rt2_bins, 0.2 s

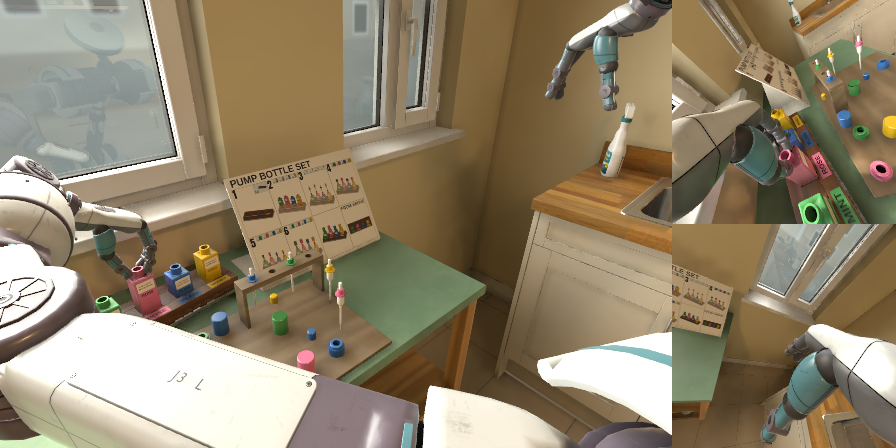R 707 -281 1319, 0 0 -100, 100 0 0, 119, tips 21 -14 152, 30 130 154, 6 130 155. L 807 663 1000, 0 -4 -100, -57 82 -4, 13, tips 21 -42 153, 34 -78 155, 9 -73 154. Base. Camera 36 400 1455, 86 -21 -46, -24 -97 -2

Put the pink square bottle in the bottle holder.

0 128 128 128 128 128 128 0 128 128 128 128 128 128 128 128 128 128 128 121 128 128 128 255 128 128 128 128 128 128 128 128 128 128 128 128
